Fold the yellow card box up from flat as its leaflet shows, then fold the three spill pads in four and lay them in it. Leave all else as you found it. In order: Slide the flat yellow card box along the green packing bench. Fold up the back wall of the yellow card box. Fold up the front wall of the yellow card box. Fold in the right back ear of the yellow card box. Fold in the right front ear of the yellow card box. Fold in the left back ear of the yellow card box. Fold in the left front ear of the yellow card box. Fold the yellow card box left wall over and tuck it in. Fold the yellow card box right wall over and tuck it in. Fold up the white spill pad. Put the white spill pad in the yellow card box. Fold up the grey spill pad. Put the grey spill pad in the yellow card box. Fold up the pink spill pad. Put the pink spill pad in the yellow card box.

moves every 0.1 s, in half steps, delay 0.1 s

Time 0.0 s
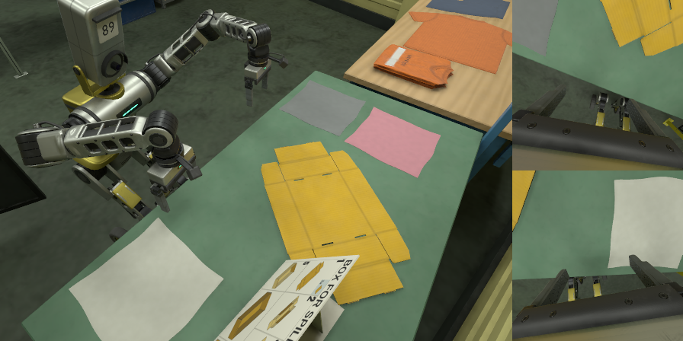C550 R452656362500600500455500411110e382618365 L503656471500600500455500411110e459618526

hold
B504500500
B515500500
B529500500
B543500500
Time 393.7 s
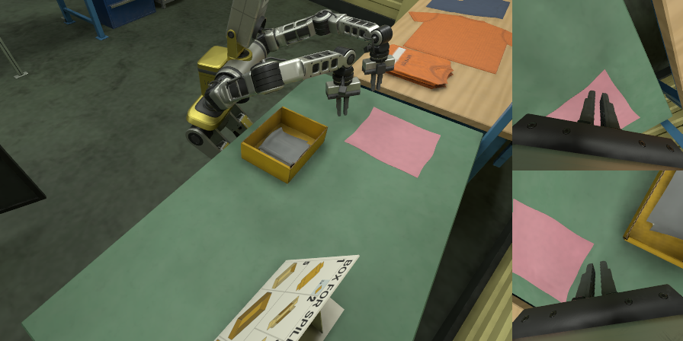C550 R584673468520597487402520500011e510618440 L627675513520597488598480500011e575634578

R522516485503530492500e508504507 L510514495501532492500
R522516485501530492497 L512516496501532490500
R524516487501530490500 L514516496501530490500
R524520487501530490500 L515520495503530492496
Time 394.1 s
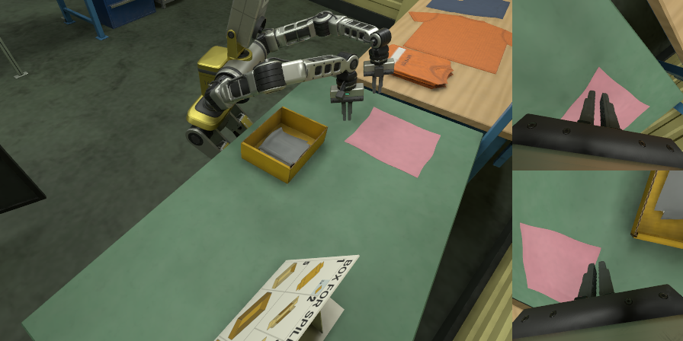C550 R588676465523596484406526523006e512618442 L630678513523596484594474477011e576636580

R529526485501530490500 L517524489503530491500
R531534483502530488497 L521532488502528488497
R531550483502530488500 L526544488502528488500
R531562485502528488500 L526558488502528488500
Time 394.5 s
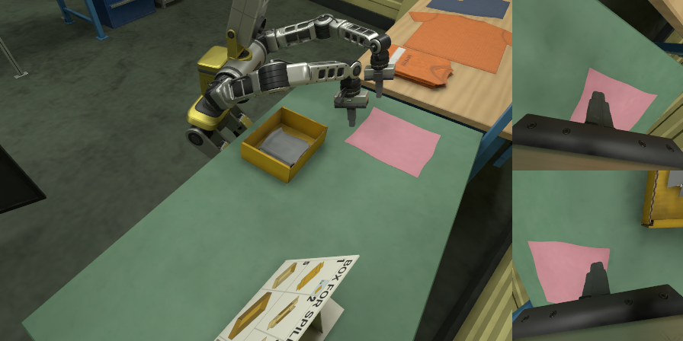C550 R594682462526594480416532543000e515620443 L634683511526595480584468457000e577640580

R520574490501520490500e522534493 L519570490501522490500e508528503
R510572495503512492500e518538485 L510570497501514492500
R503546499501506496500 L503546499
R500516500501502498500
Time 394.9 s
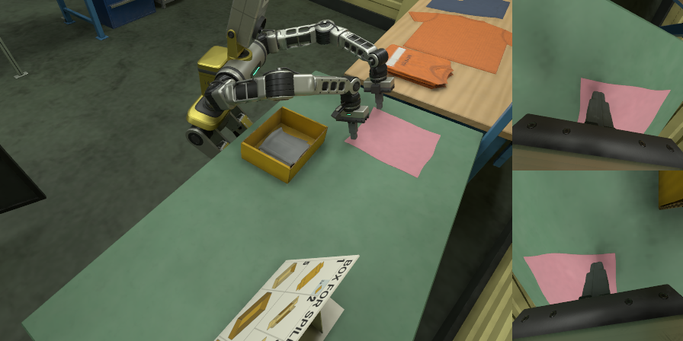C550 R599697460529593477426537556000e520627442 L637697509529593477574463443000e579646580

L498500499500500500500
hold
R500500500
hold
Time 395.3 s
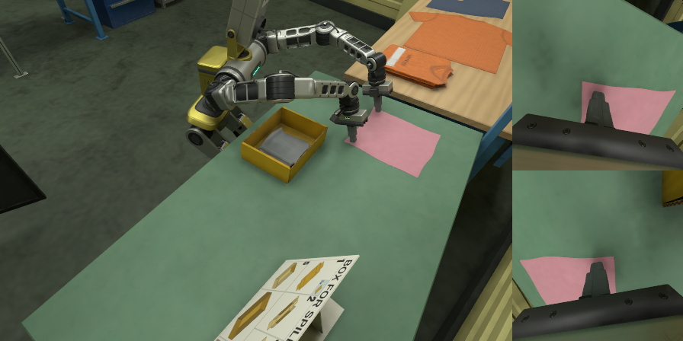C550 R599699460530593477427538557000e520628442 L637699509530593477573462443000e579647580

hold
R500502500 L502502501
R501504498
R503504499
R499504502 L497502501
R493504508 L491502507
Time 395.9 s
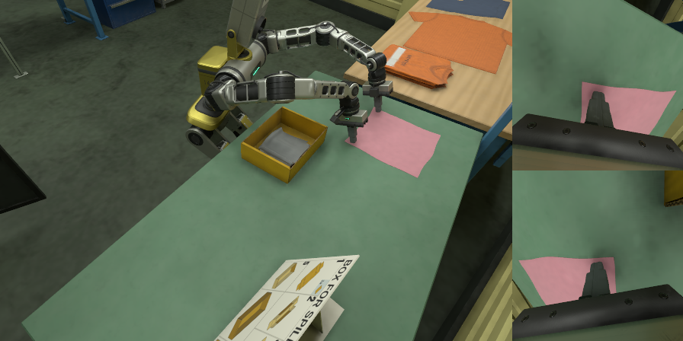C550 R599699460530593477427538557000e520628442 L638699509530593477573462443000e579647580

R482506515 L484504516
R473508522 L477506524
R466512530 L466510530
R459516538 L459514538
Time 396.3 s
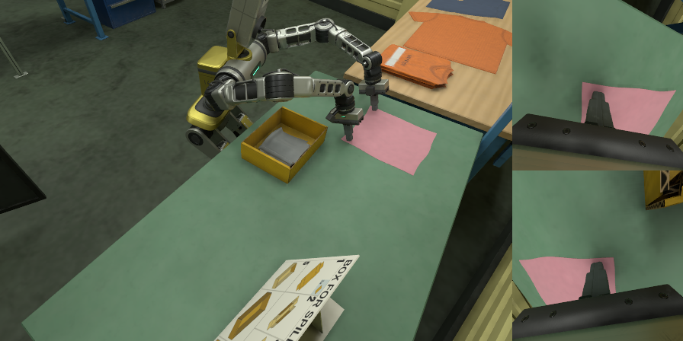C550 R595700463530592477427538557000e519627442 L634699512530592476573462443000e579646585

R451520544 L454520545
R447524547 L449524548
R444528550 L446530551
R442532551 L445534553
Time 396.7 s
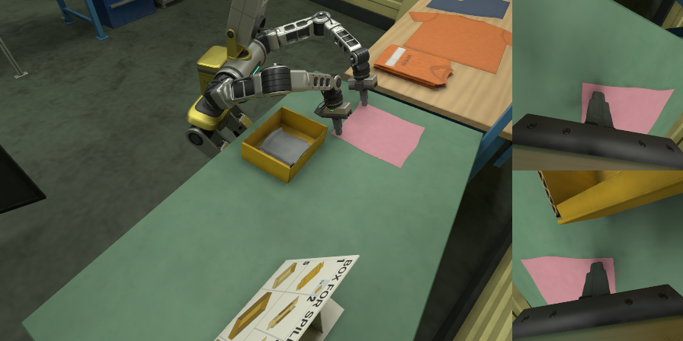C550 R586699472532592476428540557000e517623443 L624699521532592475572460443000e577644598

R439536553 L445538555
R439538553 L444540557
R437540552 L443544558
R439540553 L444546557
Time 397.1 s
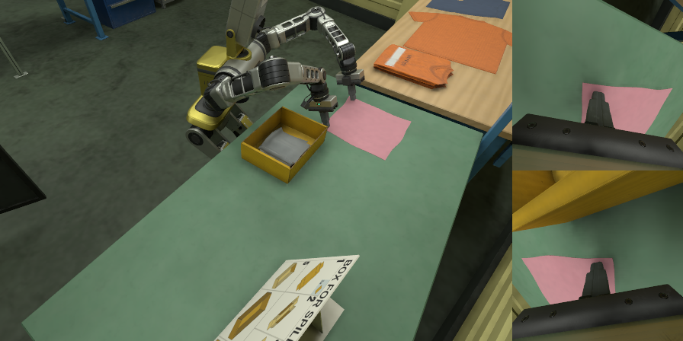C550 R575699483533591476429541557000e516619446 L613699531533591474571458444000e573644612

R443542548 L447546553
R447542543 L451548548
R454540535 L459546543
R462538529 L466544535
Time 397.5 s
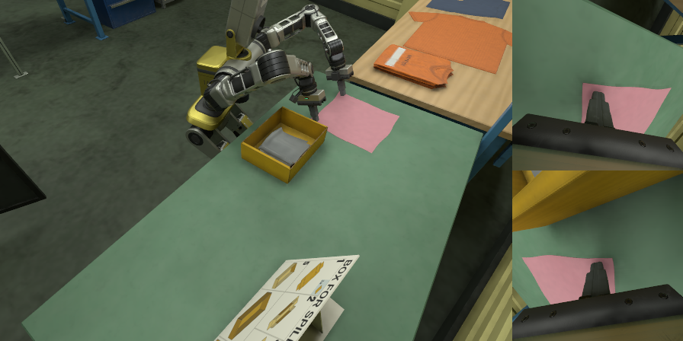C550 R565699492533591475429542557000e515615450 L603699540534590473571457444000e568645623

R472536518 L476544526
R483536511
R490536505 L492544512
hold
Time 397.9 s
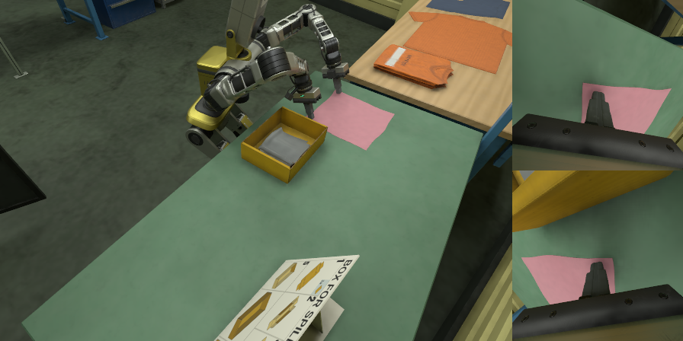C550 R562699495533591475429541557000e515614452 L600699543533591474571458444000e566646627

hold
R493518502 L495526509
R493500502504500508509 L497508508507500511510
R498478499 L501484504506500508509
R500462500 L502464501503500503500
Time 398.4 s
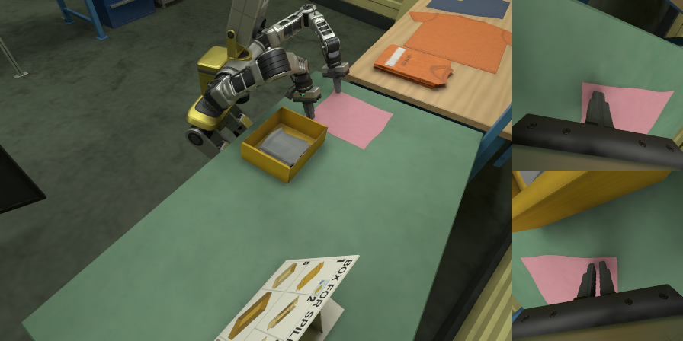C550 R561699495530592476427538557008e515614452 L600699544530592476573461443010e565646627

R502466501 L503468499
hold
R500500500
hold
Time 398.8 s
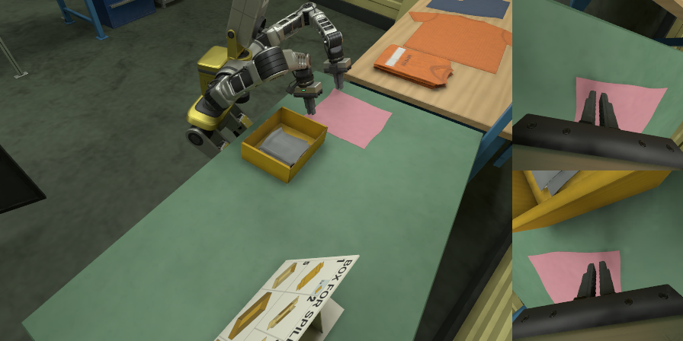C550 R561693495530593477427538557008e512613450 L600694544529593477573463443008e565644626

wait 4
L500504500
hold
hold
hold
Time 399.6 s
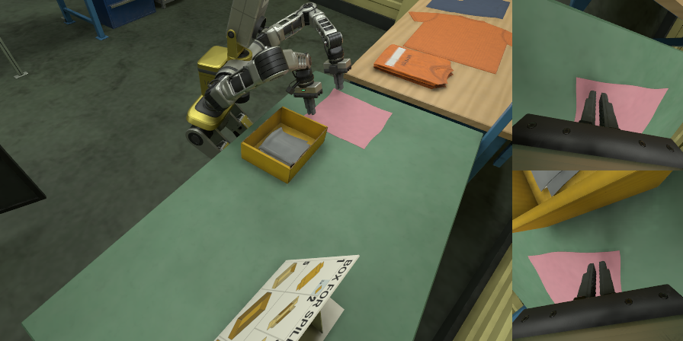C550 R561693495530593477427538557008e512613450 L600694544529593477573463443008e566644626

R517494483504500506513 L519492483504500506512
R536488464510500514524 L537482467511500512524
R546488455513502517500 L547482457514502515500e534472423
R544492458513502517509 L548486460514502515533e531476420
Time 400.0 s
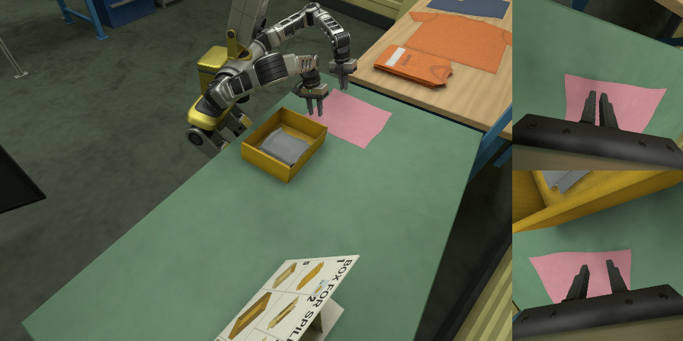C550 R566692490523595481425530559032e512615446 L605692539524595481575470441008e569642620

R546494461514502515500 L549490462514500515500
R546498459513502517507 L550496460513500517522
R546504459513502517500 L550504460513502517500
R547510462514500515504 L549508462514502515505
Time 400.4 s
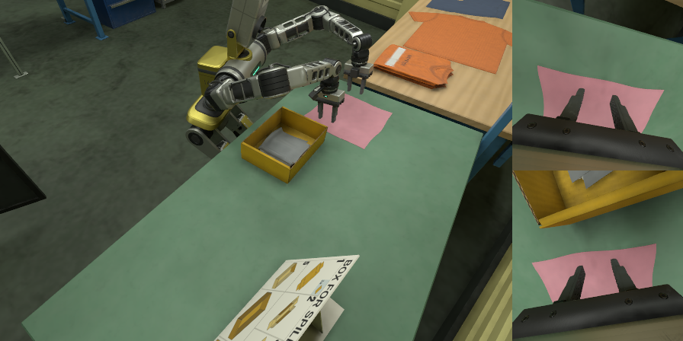C550 R576690481511599491423514562048e515622441 L616690531511599491577486438048e575639602

R544522465514500515500 L546522465512500515500
R539532469510500514500 L540532470511498512500
R523534483506500508500 L526536481506498506500
R508530494e508512503 L511530493
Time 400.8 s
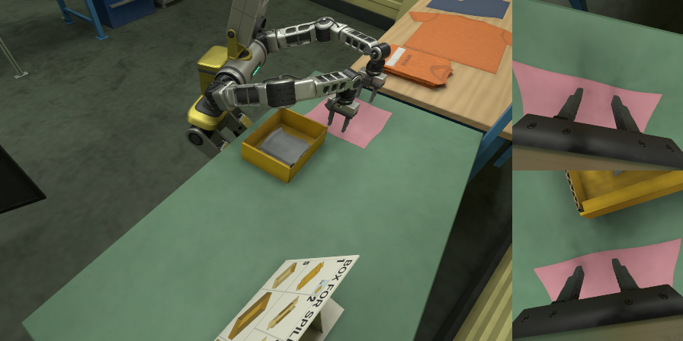C550 R584696474499600500423500563052e521631440 L624695524500600500578500437053e578643581

R502524501 L502524501
R499518502 L501518503
R500514500 L502512501500500500500
R500508500 L500508500
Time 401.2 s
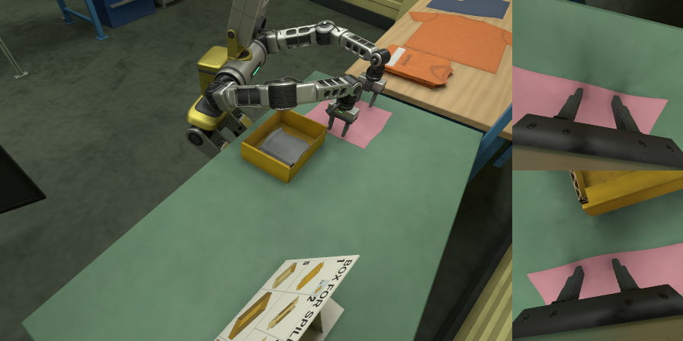C550 R585700474499600500422500563052e522633440 L625700523500600500578500437053e579646579

L500506500
hold
hold
R500506500500500500493 L500506500500500500493
hold
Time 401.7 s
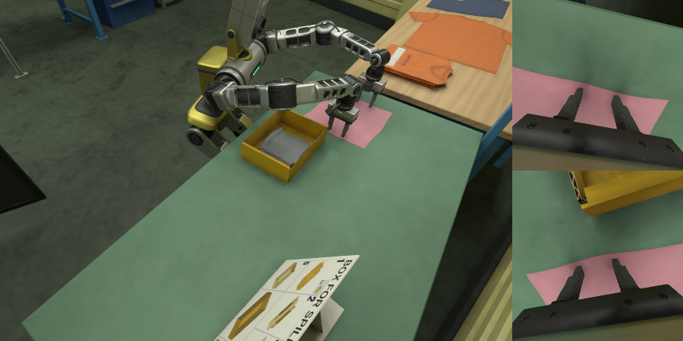C550 R585700474500600500422500563051e522634440 L625700523500600500578500437053e579646579

hold
L500506500500500500504
hold
hold
L502506501500500500497
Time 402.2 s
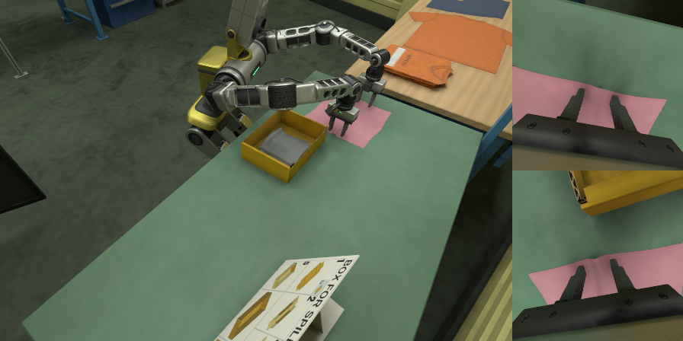C550 R585700474500600500422500563045e522634440 L625700523500600500578500437047e579646579

hold
hold
hold
R501506498500500500493 L502506501500500500495
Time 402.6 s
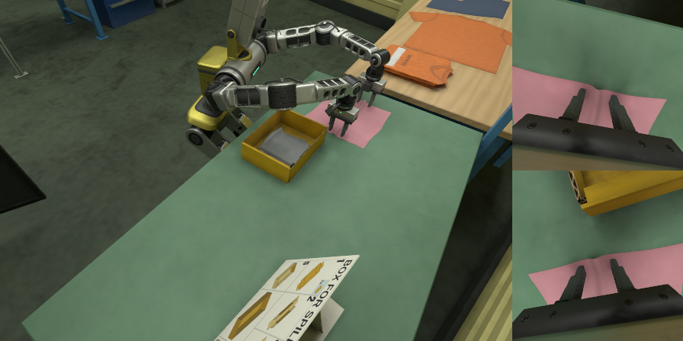C550 R585700474500600500422500563045e522634440 L625700523500600500578500437044e579646579

hold
L502506501500500500497
hold
hold
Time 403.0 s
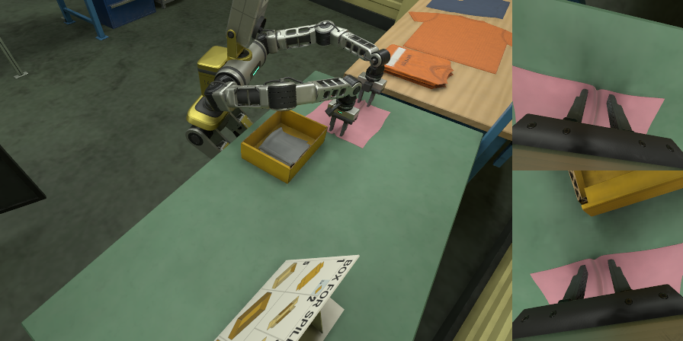C550 R585700474500600500422500563038e522634440 L625700523500600500578500437036e579646579

hold
R500506500500500500493 L500506500500500500496
hold
L502506501500500500497
hold
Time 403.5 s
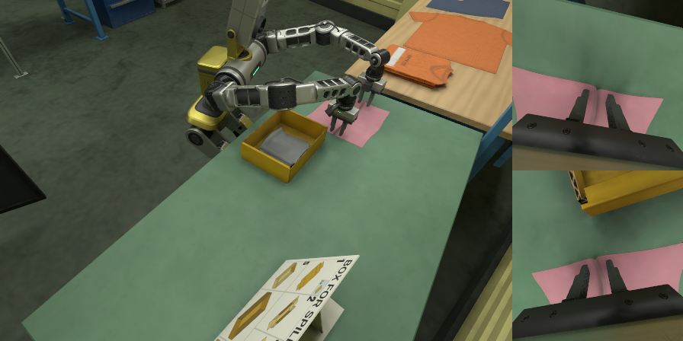C550 R585700474500600500422500563031e522634440 L625700523501600500578500437032e579646579

hold
hold
R500506500499500502493 L500506500500500500496
hold
L502506501500500500497
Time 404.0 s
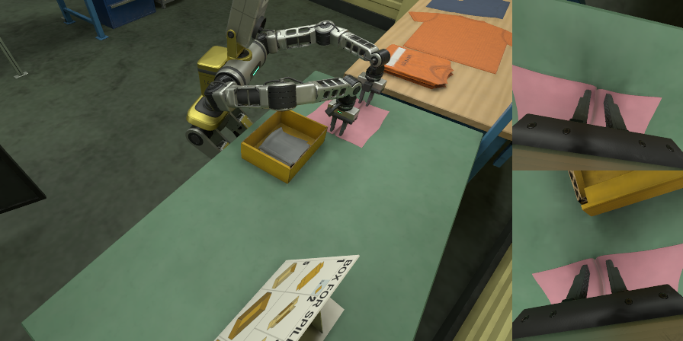C550 R585700474500600500422500563024e522634440 L625700523501600500577500437025e579646579

hold
hold
hold
R500506500500500500493 L500506500500500500496
hold
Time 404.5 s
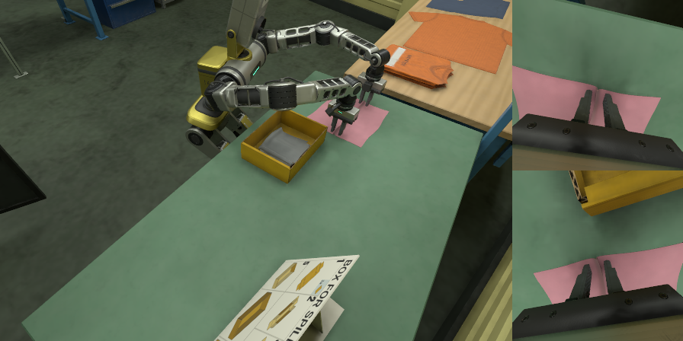C550 R585700474500600500422500563024e522634440 L625700524501600500577499437022e579646579

L502506501500500500497
hold
R498506499500500500493 L502506501500498500495
hold
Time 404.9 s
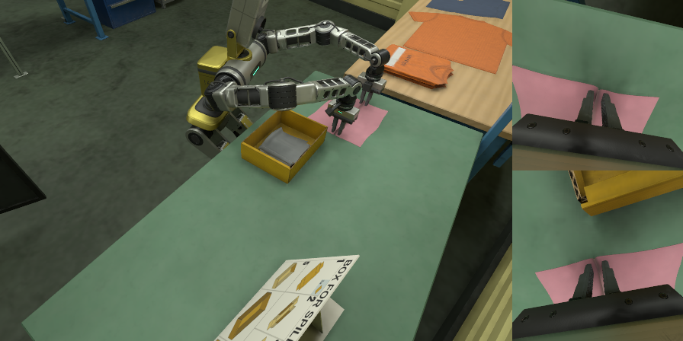C550 R585700474500600500422500563017e522634440 L625700524501600500577499437015e579646580

R501506498499500502497 L501506498500500500497
hold
R500506500500500500495 L500506500499500502495
hold
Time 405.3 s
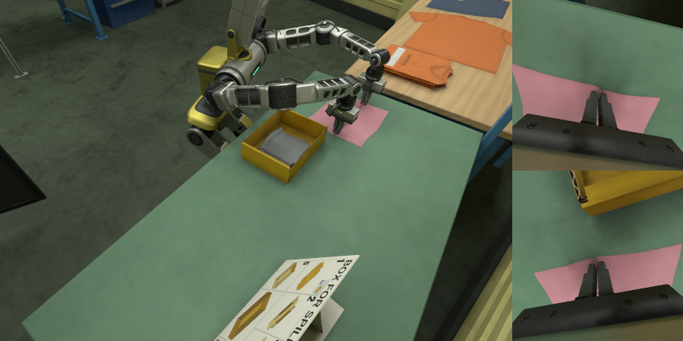C550 R585700474500600500422500563005e522634440 L625700523501600500578499437005e579646580

hold
L500506500502500501500
hold
hold
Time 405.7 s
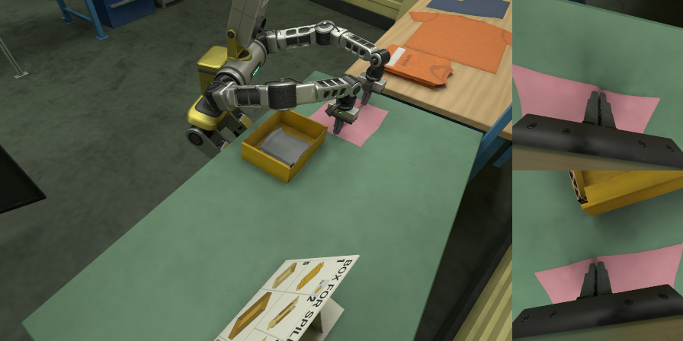C550 R585700474500600500422500563002e522634440 L625700523500600500578500437002e579646579

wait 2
R498498499 L500498500
R498486499 L500486500
R500470500 L499470502
R502456501 L499456502
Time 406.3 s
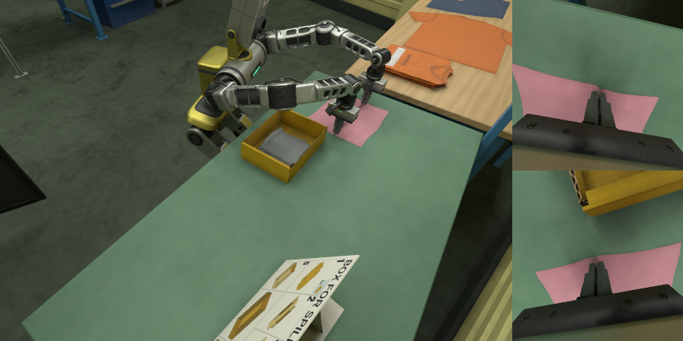C550 R585698474500600500422500563002e522633440 L625698523500600500578500437002e579646579

R504448501500498500500 L501448504498498499500
R506442502500494500500 L497442508500496500500
R507438505498492499500 L495438515500492500500
R508436507497492501500 L494436517500490500500
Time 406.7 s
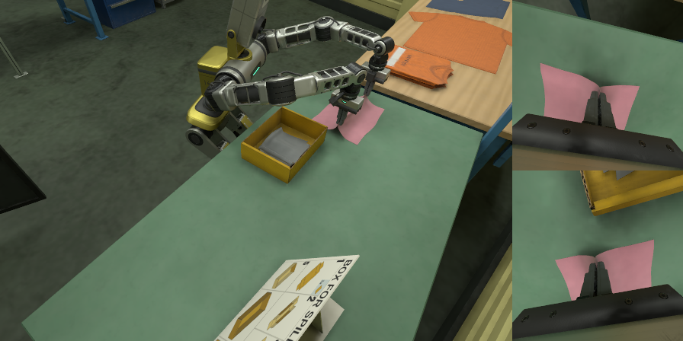C550 R586687474500600500421500561002e521630442 L624687525500600500579500439002e578641579

R514436509499488502500 L494434523500488500500
R519438511500484500500 L492436529500486500500
R523440512500482500500 L487440536500482500500e486464527
R526442516500480500500 L486444540500478500500
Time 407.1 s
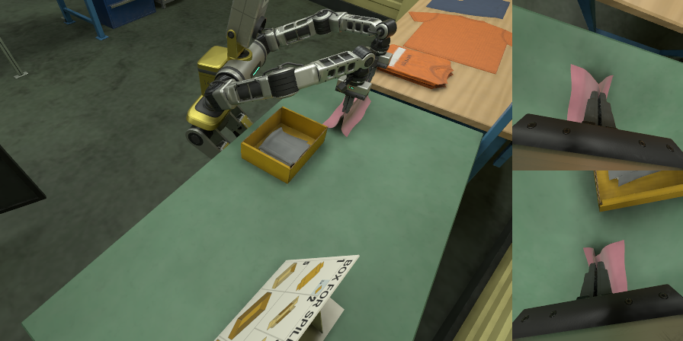C550 R589673476500600500415500553002e523626447 L623673530500600500585500447002e575635582

R529452519500478500500 L485452543500476500500
R533462520500476500500 L482462545502476501500
R532474522500476500500 L481472542502476501500
R531482521500476500500 L482482538500478500500
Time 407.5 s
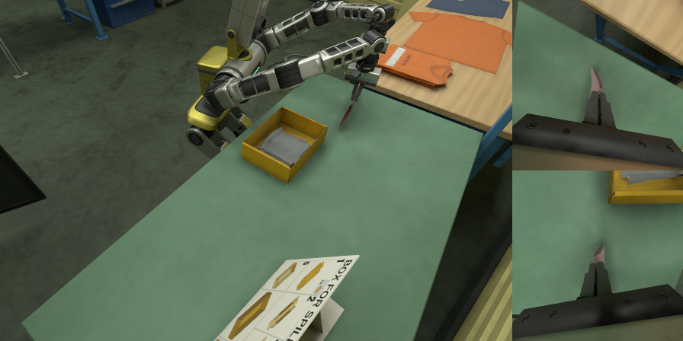C550 R595663480499600500408499538002e528626459 L619663539501600500593499462002e573629590

R526492518498480499500 L487492531499480502500
R521500514499484497500 L489500524499484502500
R513502507 L493502513
hold
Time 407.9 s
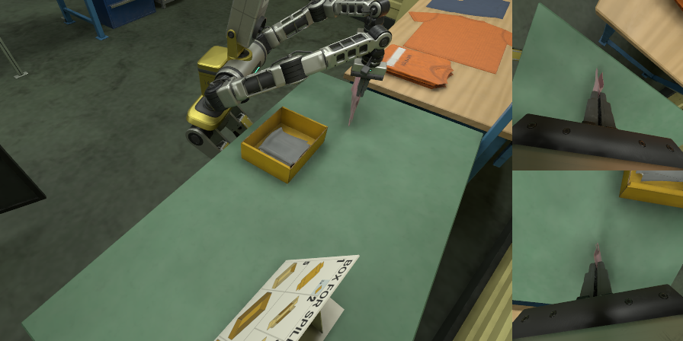C550 R600662484500600500403500526002e533629471 L616662546500600500597500475002e571628597

R500500500
hold
hold
hold
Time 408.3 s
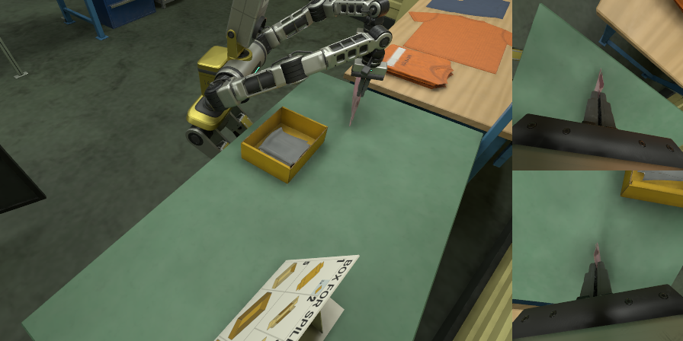C550 R600662484500600500403500526002e533629471 L616662546500600500597500475002e571628598

L500498500
hold
hold
hold
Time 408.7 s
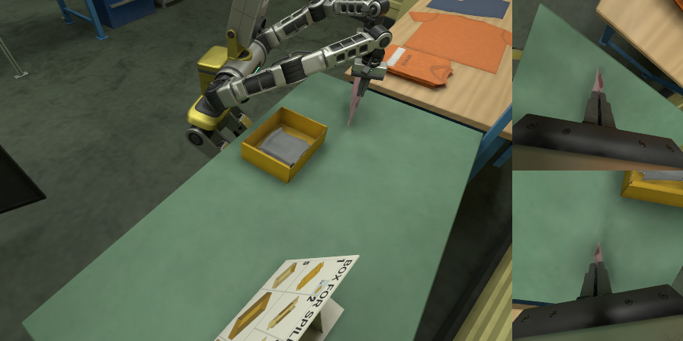C550 R600662484500600500403500526002e533629471 L616662546500600500597500474002e571628598

hold
hold
hold
hold
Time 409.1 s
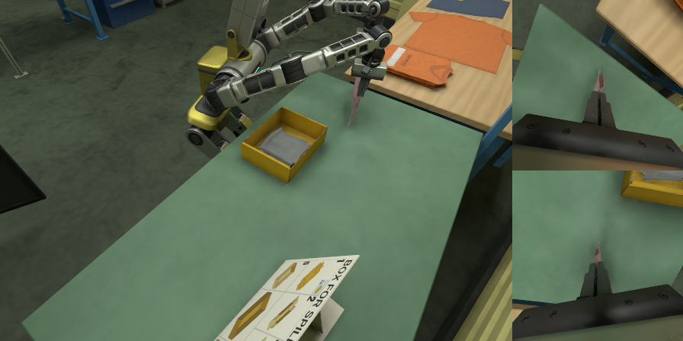C550 R600662484500600500403500526002e533629471 L616662546500600500597500474002e571628598

hold
hold
hold
R500502500 L500502500
R498510499 L497510501
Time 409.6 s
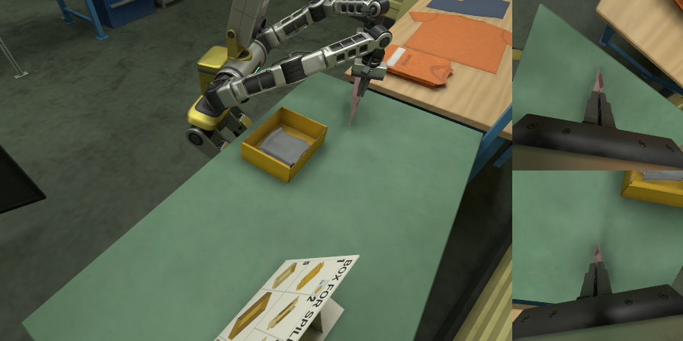C550 R600662484500600500403500526002e533629471 L616662546500600500597500474002e571628598

R496520501 L496518501
R490526503 L492526504499498497500
R486528504499500496500 L486530504499498496500
R481528506498500493500e476482449 L479530505498500493500
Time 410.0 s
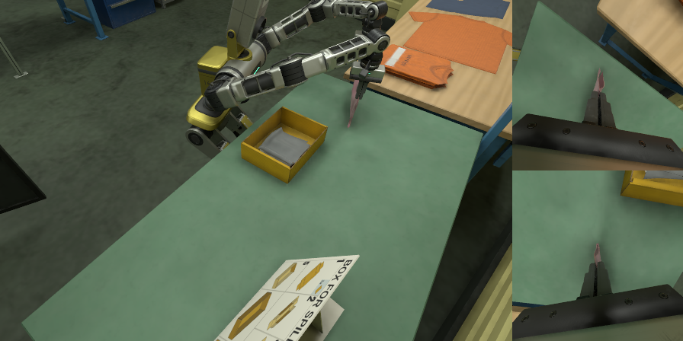C550 R599666484500600499403500526002e532629467 L615665546501600500597499475002e571629600

R475530506499500491500 L473530505498500493500
R468534508499498491500 L467534510497500490500
R461538509497498490500 L462538510497500490500
R454542511498500489500 L456542512498500489500
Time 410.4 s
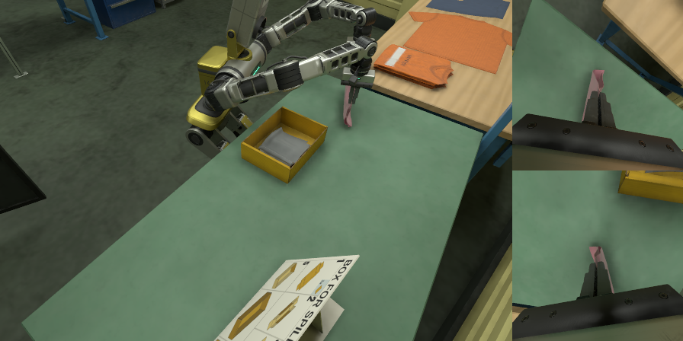C550 R594672486506600498404507525002e526626455 L610672547507600498597493475002e570631609

R449546514496500486500 L450546514496500488500
R444550514496500486500 L447548513496500486500e479514552
R443550516496498488500 L444550514496500486500e480514546
R444550514498498489500 L444550514498500489500e481518542
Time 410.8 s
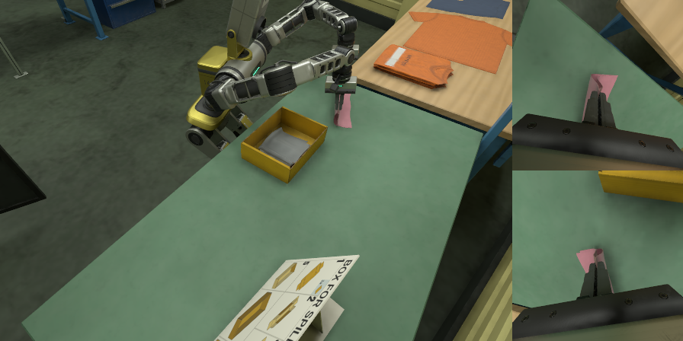C550 R584682488516599495405517525002e519623445 L600682550516599496595483475002e566635620

R447548513498500489500 L449548514496500488500e483520536
R451544512498500489500 L451544512496500488500
R454540511496500488500 L453540513498500489500
R460534511497500490500 L460534511499500491500
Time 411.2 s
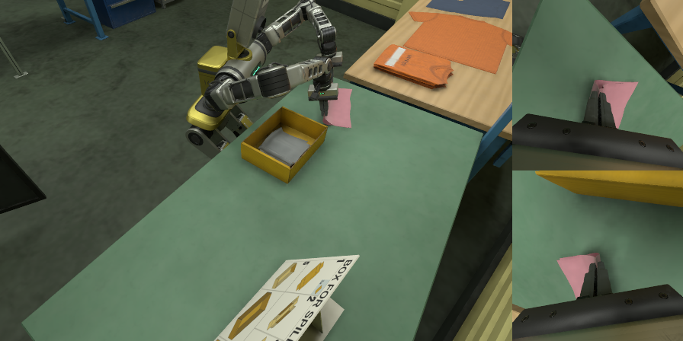C550 R572692491525597494407526525002e514622441 L588692553526596493593473476002e562639628

R467524510498500493500e490488503 L468524508498500493500
R476518507498500495500 L477516505498500495500
R483510505 L483512505
R491506501 L492506504501500498500
